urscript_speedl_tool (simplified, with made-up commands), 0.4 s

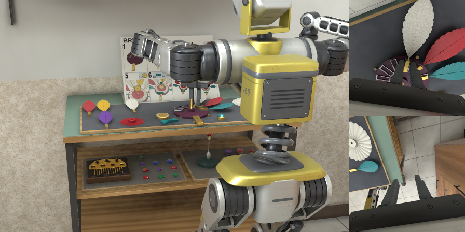R 519 398 1631, 0 100 0, 98 0 22, 38. L 89 525 1630, 0 100 0, 95 0 -32, 15. Base. Camera 561, 0 34 94, 100 -1 0

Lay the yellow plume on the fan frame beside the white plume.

right: speedl(in_tool([0.000, 0.000, 0.000, 0.00, 0.00, 0.00]), a=5)
right: rq_move(167)
left: speedl(in_tool([-0.021, -0.036, -0.056, 0.00, 0.00, -0.05]), a=5)
left: rq_move(220)
set_base([0.000, 0.000, 0.000])
